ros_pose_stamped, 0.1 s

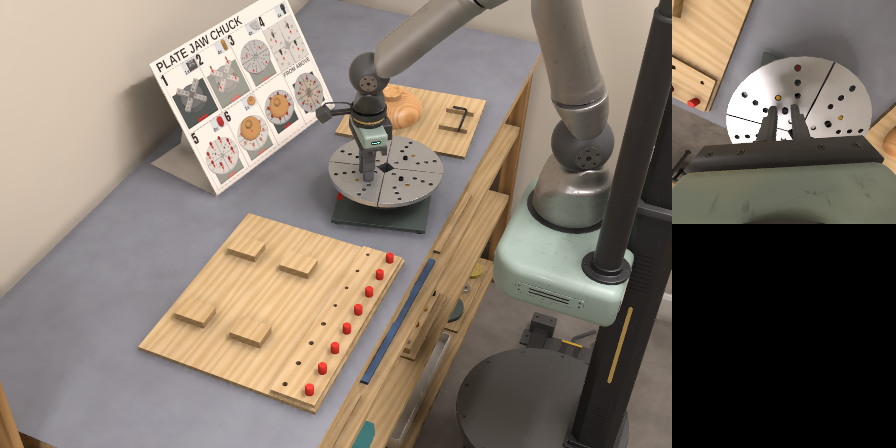R 421 150 100, 0 0 -100, 63 -78 0, 19. Base. Camera -141 1509 1205, 32 -69 -65, -91 -42 0
pose: {position: {x: 0.4213, y: 0.1496, z: 0.0996}, orientation: {x: 0.943, y: 0.334, z: 0.001, w: 0.001}}
gripper: {position: 0.0188}
base: {forward: 0.0000, left: 0.0000, turn_left: 0.000}

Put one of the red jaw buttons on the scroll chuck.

pose: {position: {x: 0.4209, y: 0.1505, z: 0.1086}, orientation: {x: 0.942, y: 0.335, z: 0.001, w: 0.001}}
base: {forward: 0.0000, left: 0.0001, turn_left: 0.000}
